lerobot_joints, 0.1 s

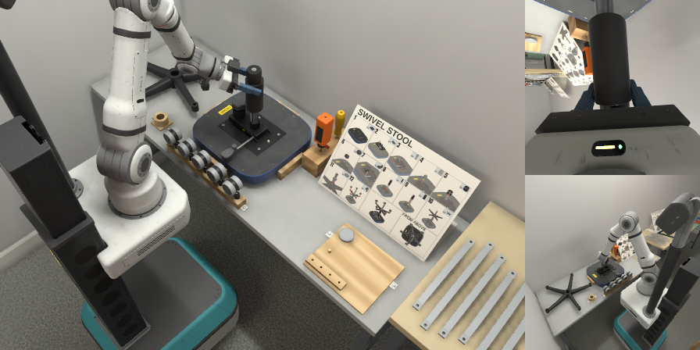R joints -25 24 131 -97 58 -26, 555 25 958, 65 -63 -43, 71 71 3, 57. Torso joints 454. Base. Camera -239 -814 1965, 43 44 -79, 72 -70 0
{"j1.pos": -25.1, "j2.pos": 24.2, "j3.pos": 131.0, "j4.pos": -97.2, "j5.pos": 58.3, "j6.pos": -25.9, "grip.pos": 52, "t1.pos": 454.4, "forward.pos": 0.0, "left.pos": 0.0, "turn_left.pos": 0.0}

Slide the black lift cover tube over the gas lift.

{"j1.pos": -25.0, "j2.pos": 31.3, "j3.pos": 131.2, "j4.pos": -101.8, "j5.pos": 58.8, "j6.pos": -16.4, "grip.pos": 43, "t1.pos": 454.3, "forward.pos": 0.1, "left.pos": 0.0, "turn_left.pos": 0.0}
